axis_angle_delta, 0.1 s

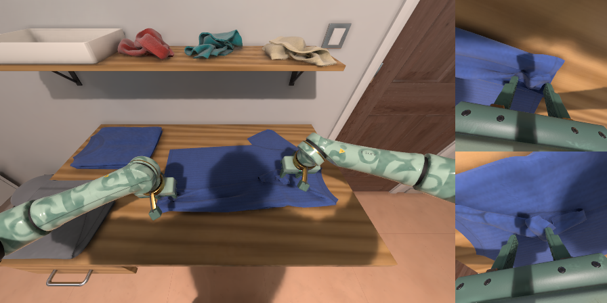R 554 -242 819, 30 0 -95, 1 100 0, 51. L 472 219 804, 28 2 -96, -8 100 0, 47. Base. Head 0 45. Camera 165 0 1331, 71 0 -70, 0 -100 0

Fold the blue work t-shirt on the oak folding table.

right position: -0.1 0.0 -1.8; rotation: 0.01 -1.00 0.02 1.7
left position: 0.0 0.1 -1.3; rotation: -0.03 -1.00 0.03 2.2
base: 0.0 0.0 0.0
